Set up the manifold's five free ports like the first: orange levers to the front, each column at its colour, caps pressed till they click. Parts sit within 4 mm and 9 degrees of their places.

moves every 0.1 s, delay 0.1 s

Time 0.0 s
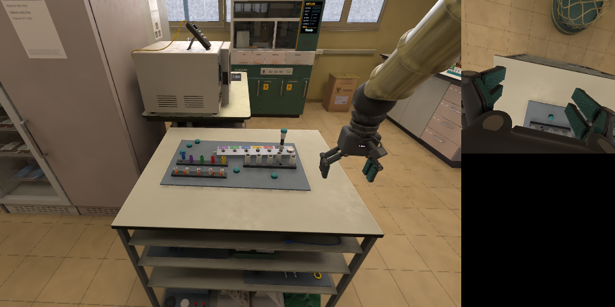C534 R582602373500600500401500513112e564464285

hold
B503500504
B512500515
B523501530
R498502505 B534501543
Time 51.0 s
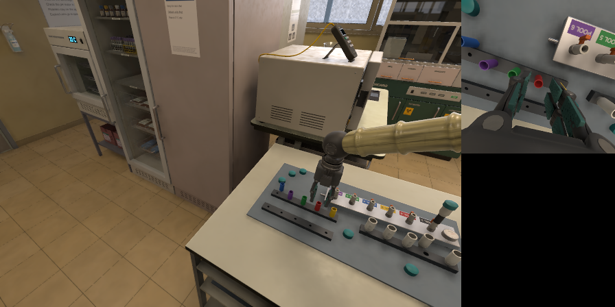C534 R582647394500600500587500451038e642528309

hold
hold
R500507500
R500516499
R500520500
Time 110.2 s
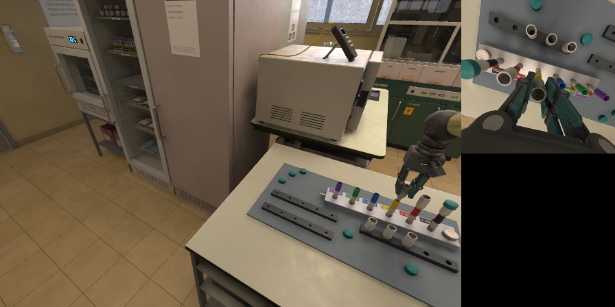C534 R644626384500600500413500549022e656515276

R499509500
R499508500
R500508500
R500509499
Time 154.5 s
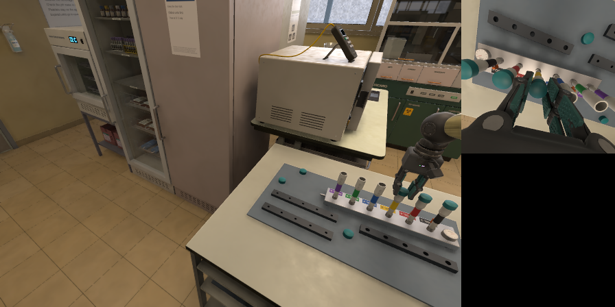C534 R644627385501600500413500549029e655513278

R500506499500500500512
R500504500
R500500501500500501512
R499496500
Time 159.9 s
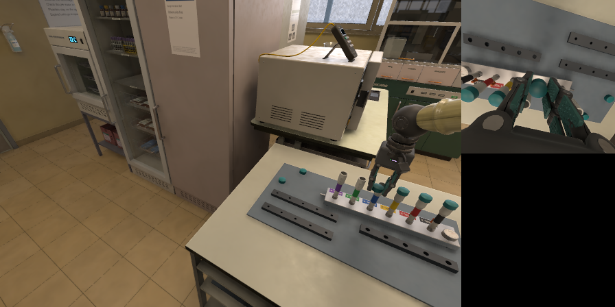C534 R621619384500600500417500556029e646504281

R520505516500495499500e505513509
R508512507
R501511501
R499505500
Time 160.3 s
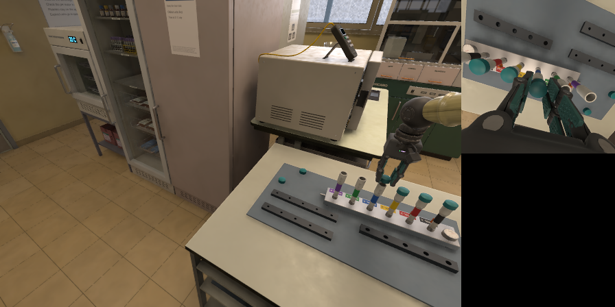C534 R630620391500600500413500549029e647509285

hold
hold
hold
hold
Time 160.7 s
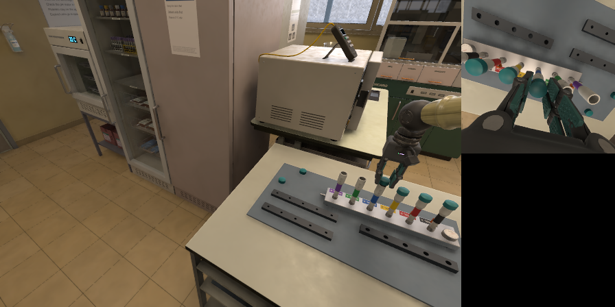C534 R630621392500600500413500550029e647509285

hold
R499502500
R500506500500500501500
R500508500
R500509500
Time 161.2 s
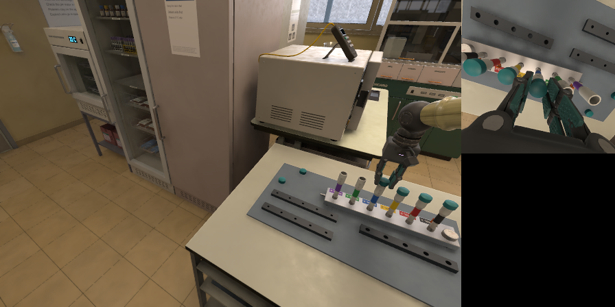C534 R630623392500600500413500549029e648510285

R499508499
R499508500
R499507500
R500508500
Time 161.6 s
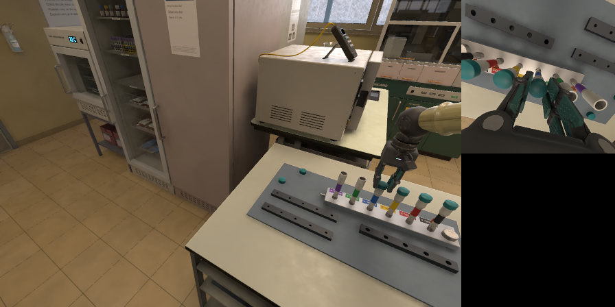C534 R631626392500600500413500550029e648511287

R500509500
R500510500
R501510499
R501510499
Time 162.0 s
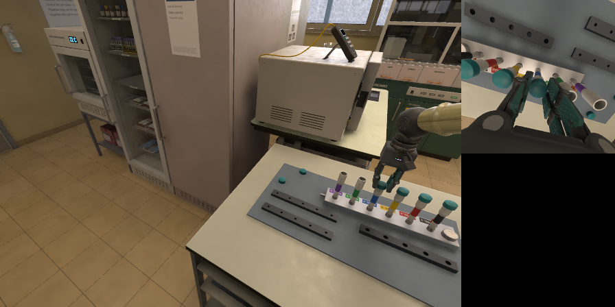C534 R631626392500600501413500550029e648511287

hold
hold
hold
R500510499
R500511499
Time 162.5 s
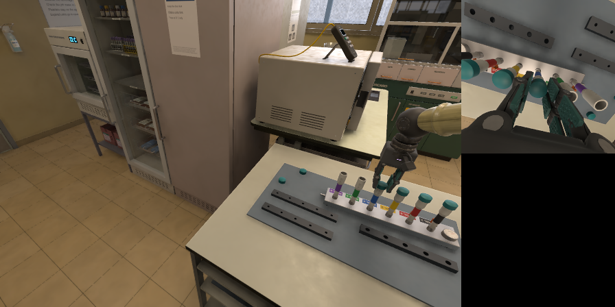C534 R631626392500600500413500550029e648511287

R500512499
hold
R501512500
hold
hold
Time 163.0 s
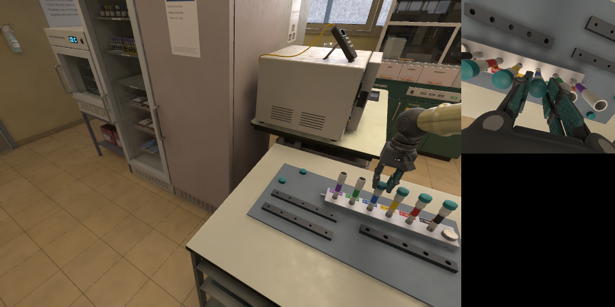C534 R631626392500600501413500550029e648511288

hold
R501510499
R501508499500500500511
R500506499
R500502500500500500512
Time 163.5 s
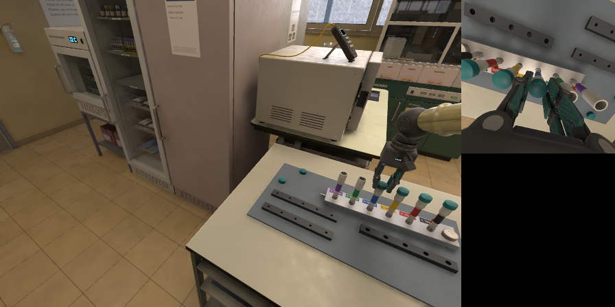C534 R631627392500600500413500550034e648511287

R499496500
R498494499
R499485500
R500473501
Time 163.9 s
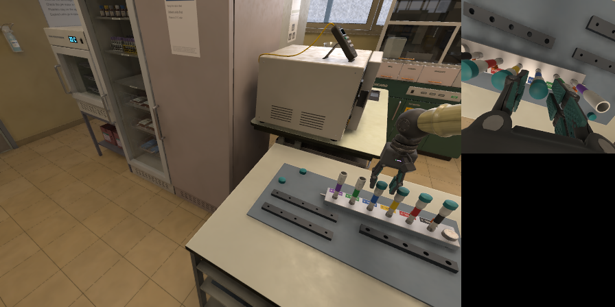C534 R631626391500600500413500550046e647510286

R498461502e498489490
R493458507e494489495
R483474521e485494515
R475498535499500500500e478501534
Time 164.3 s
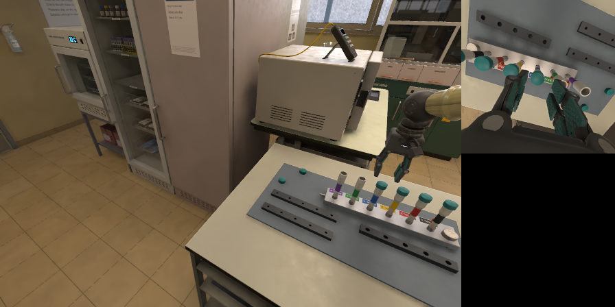C534 R629610395500600501413499550046e644505286

R471514542e475508544
R471519541500499500503e476512543
R472520537e477515541
R473521537e477518539
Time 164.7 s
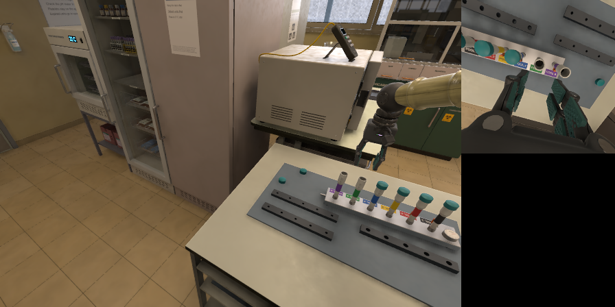C534 R616616411500600499413500549049e633510304

R473524538e476520539
R473526538e475522537
R474526536e475524536
R474527536e474527535
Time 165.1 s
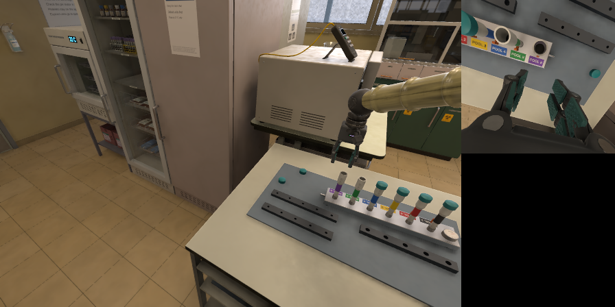C534 R605626427500600499413500549049e622520321

R474528536e474528534
R474529535e473531533
R476530534e473533531
R477532532e473536529
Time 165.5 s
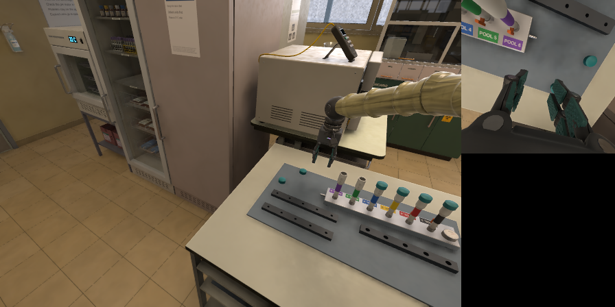C534 R595637441500600499413500549049e613530332

R480532529e475535525
R484531523e480533520
R490525514
R496519506
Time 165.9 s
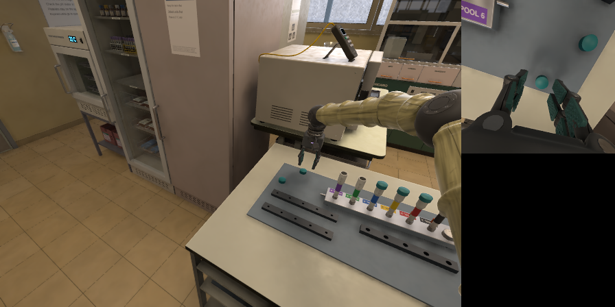C534 R586650453500600499413500549049e602545343

R500511501
hold
R500501500
hold
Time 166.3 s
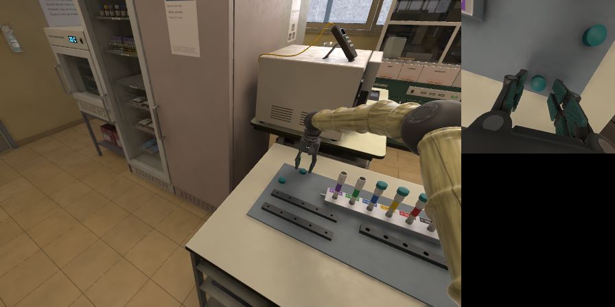C534 R585656454500600500413500549049e600549345

hold
hold
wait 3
R501500499
hold
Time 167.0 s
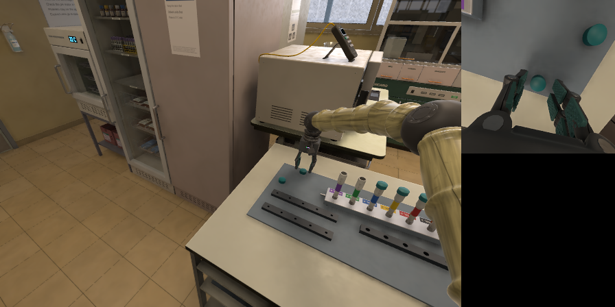C534 R585656454500600500413500549049e600549345

R500499500
hold
R499500500
R500504500
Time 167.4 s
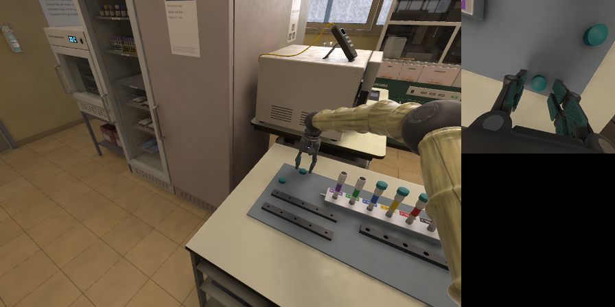C534 R586656454500600500413500549049e600549345

R500509500
R500512500
R499511500
R499508499
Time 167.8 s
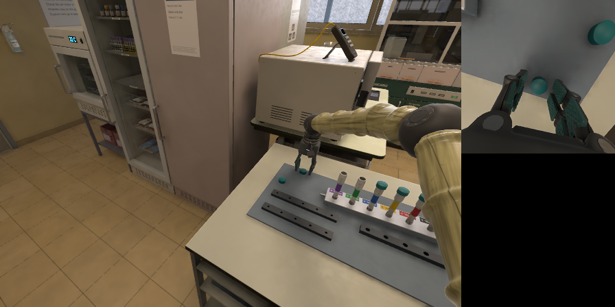C534 R586661455500600500413500549049e600552346

R500504499
R500501500
R500500500499500500470
hold
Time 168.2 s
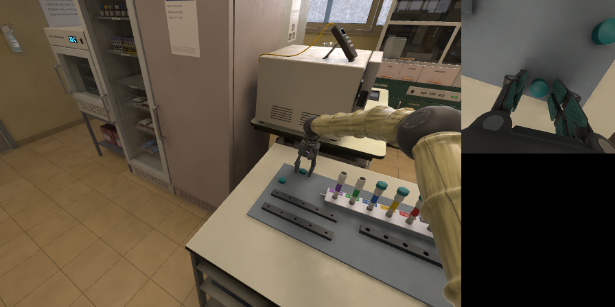C534 R586662454500600500413500549049e599553346

hold
hold
R500497500
R500486498
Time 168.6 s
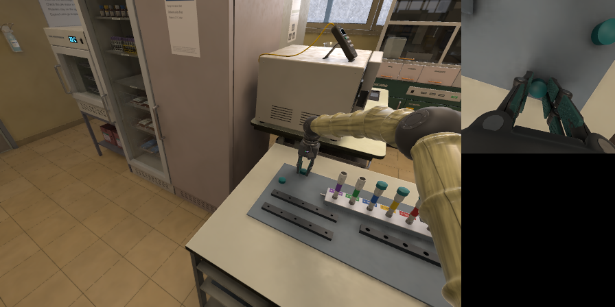C534 R586662454500600499413500549028e599553346

R502473495
R506461487e514469486
R511457479e521462478
R515458473500500500500e524459474
